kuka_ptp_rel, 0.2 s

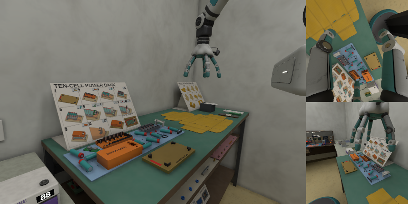R joints 35 15 114 0 51 -125, 444 -268 326, 0 0 -100, 0 100 0, 158, tips 0 -90 147, 85 -28 147, 53 73 147, -53 73 147, -85 -28 147. Torso joints 803. Base. Camera 221 526 305, 53 -83 -16, -84 -54 3

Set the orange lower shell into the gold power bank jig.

PTP_REL {A1 -2.13, A2 -0.44, A3 -0.72, A4 -0.02, A5 1.20, A6 -0.89}
GRIP(151.4)
SET_thumb({thumb_x 0.0, thumb_y 6.7, thumb_z 0.0})
SET_index({index_x -6.3, index_y 2.1, index_z 0.0})
SET_middle({middle_x -3.7, middle_y -5.2, middle_z 0.0})
SET_ring({ring_x 3.7, ring_y -5.2, ring_z 0.0})
SET_little({little_x 6.3, little_y 2.1, little_z 0.1})
